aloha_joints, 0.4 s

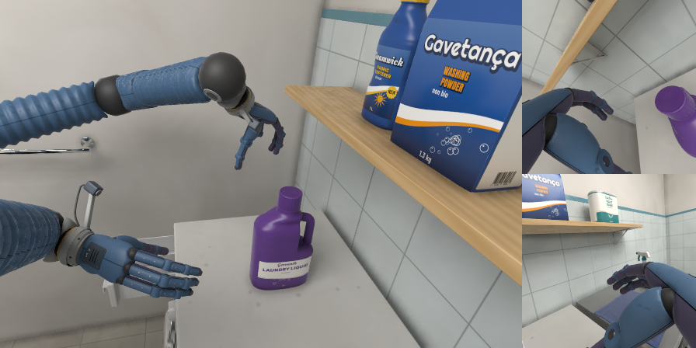R joints 127 21 -125 135 -138 109 9, 637 -59 251, 85 16 -50, 36 -87 34, 116, tips 15 -27 139, 23 111 142, 6 111 142, -11 112 137. L joints 102 30 -78 90 51 -109 73, 836 159 353, 3 19 -98, -87 -47 -11, 100, tips 15 16 142, 24 -99 142, 6 -99 142, -9 -32 71. Torso joints 345. Camera 646 -496 675, 26 84 -48, 96 -25 8
[1.779, 0.516, -1.358, 1.563, 0.897, -1.900, 1.274, 0.86, 0.015, 0.016, 0.142, 0.024, -0.099, 0.142, 0.006, -0.099, 0.142, -0.009, -0.032, 0.071, 2.215, 0.366, -2.182, 2.348, -2.416, 1.905, 0.159, 1.00, 0.015, -0.027, 0.139, 0.023, 0.111, 0.142, 0.006, 0.111, 0.142, -0.011, 0.112, 0.137, 0.345]

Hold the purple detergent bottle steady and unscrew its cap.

[1.756, 0.461, -1.394, 1.566, 0.819, -1.812, 1.377, 0.86, 0.015, 0.017, 0.141, 0.024, -0.099, 0.142, 0.006, -0.099, 0.142, -0.009, -0.032, 0.071, 2.134, 0.221, -2.313, 2.307, -2.495, 1.957, 0.665, 1.00, 0.015, -0.027, 0.139, 0.023, 0.111, 0.142, 0.006, 0.111, 0.142, -0.011, 0.111, 0.137, 0.345]
